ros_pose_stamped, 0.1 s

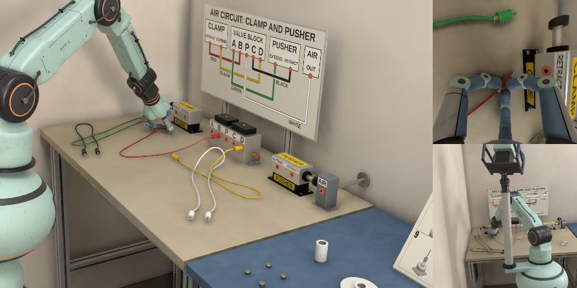R 603 346 8, 52 29 -80, 77 -56 30, 11, tips 0 -14 132, 10 6 131, -12 8 133. Base. Camera -369 -1399 671, 53 78 -34, 83 -55 4
pose: {position: {x: 0.6027, y: 0.3459, z: 0.0077}, orientation: {x: 0.825, y: 0.470, z: 0.313, w: 0.001}}
gripper: {position: 0.0110}
thumb: {thumb_x: 0.0000, thumb_y: -0.0145, thumb_z: 0.1321}
index: {index_x: 0.0099, index_y: 0.0058, index_z: 0.1307}
middle: {middle_x: -0.0119, middle_y: 0.0082, middle_z: 0.1325}
base: {forward: 0.0000, left: 0.0000, turn_left: 0.000}

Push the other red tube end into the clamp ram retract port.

pose: {position: {x: 0.6042, y: 0.3463, z: 0.0190}, orientation: {x: 0.825, y: 0.471, z: 0.313, w: 0.002}}
gripper: {position: 0.0000}
thumb: {thumb_x: 0.0000, thumb_y: -0.0107, thumb_z: 0.1295}
index: {index_x: 0.0055, index_y: 0.0032, index_z: 0.1288}
middle: {middle_x: -0.0058, middle_y: 0.0025, middle_z: 0.1275}
